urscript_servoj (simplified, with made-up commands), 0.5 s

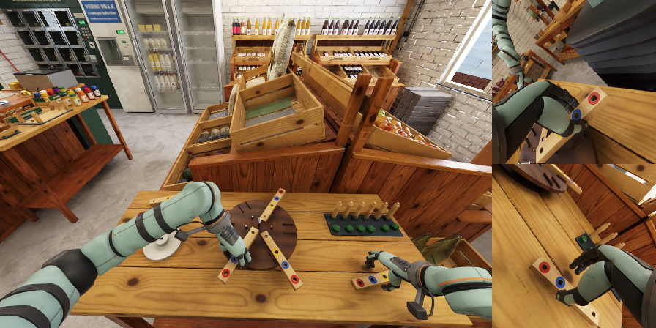R joints 2 96 -34 131 39 -37 72, 345 -358 864, 0 0 -100, 98 21 0, 42, tips 12 12 104, 17 67 106, 3 66 105. L joints 50 34 -45 107 120 -103 -20, 358 33 915, -1 0 -100, 51 86 0, 18, tips 13 -23 104, 18 -54 105, 3 -55 105. Torso joints 271. Base. Head 1 32. Camera 133 0 1412, 79 1 -61, 1 -100 0
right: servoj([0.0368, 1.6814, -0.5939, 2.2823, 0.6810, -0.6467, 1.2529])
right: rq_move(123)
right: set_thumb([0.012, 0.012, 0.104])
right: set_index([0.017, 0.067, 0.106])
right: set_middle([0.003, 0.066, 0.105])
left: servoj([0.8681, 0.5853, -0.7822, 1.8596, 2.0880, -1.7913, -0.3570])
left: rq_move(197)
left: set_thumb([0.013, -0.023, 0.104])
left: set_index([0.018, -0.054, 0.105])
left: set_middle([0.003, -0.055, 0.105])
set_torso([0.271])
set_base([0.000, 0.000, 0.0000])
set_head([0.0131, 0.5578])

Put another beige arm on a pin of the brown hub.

right: servoj([0.0397, 1.6643, -0.5983, 2.2795, 0.6778, -0.6585, 1.2501])
right: rq_move(128)
right: set_thumb([0.013, 0.015, 0.104])
right: set_index([0.017, 0.064, 0.106])
right: set_middle([0.003, 0.064, 0.105])
left: servoj([0.8619, 0.5884, -0.7781, 1.8641, 2.0828, -1.7907, -0.3678])
left: rq_move(244)
left: set_thumb([0.016, -0.047, 0.095])
left: set_index([0.017, -0.038, 0.099])
left: set_middle([0.004, -0.046, 0.101])
set_base([0.000, 0.000, 0.0001])
